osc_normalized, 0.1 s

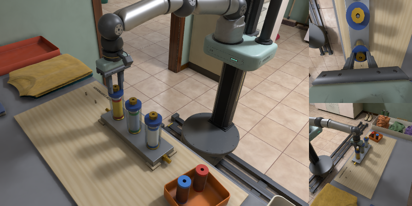R 779 8 182, 3 1 -100, 100 3 3, 35. Base. Camera 1173 619 688, -54 -56 -63, -73 69 1

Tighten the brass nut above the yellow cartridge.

[-0.003, -0.004, 0.005, -0.009, 0.002, 0.320, 0.36, 0.000, 0.000, 0.000]
